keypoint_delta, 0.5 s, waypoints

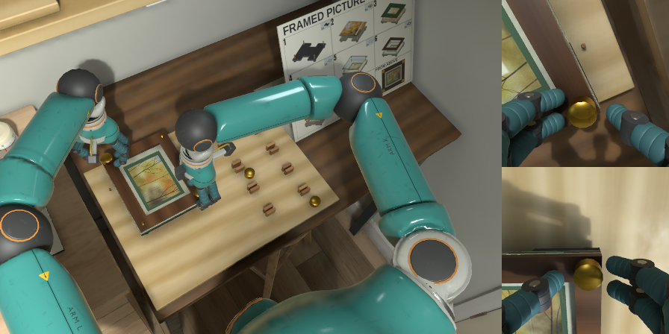R -31 856 408, 0 100 0, 57 0 -82, 35, tips 0 -27 146, 12 25 146, -12 26 146. L -237 856 478, -1 100 0, -100 -1 -9, 34, tips 0 26 146, 12 -25 147, -12 -25 147. Base. Camera 1728, 9 87 48, 100 -10 0

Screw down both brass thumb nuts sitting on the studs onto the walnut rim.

R501501497494501453505501548t500507500i500493500m500493500 L503501499534501467464500536t500494500i500505500m500504500
